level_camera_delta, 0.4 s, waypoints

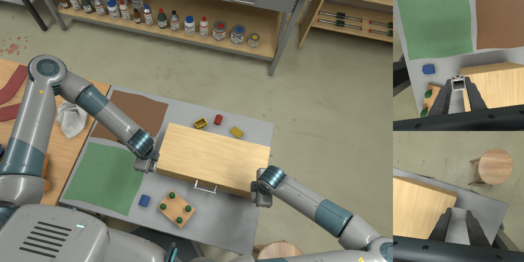R 238 1106 208, 0 100 0, -10 0 -99, 37. L -180 1094 328, 0 100 1, 25 -1 97, 34. Base. Camera 1265, 0 92 40, 100 0 0

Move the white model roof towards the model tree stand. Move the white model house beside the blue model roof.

R487569436499516501495 L477571450499500501495 B500500500
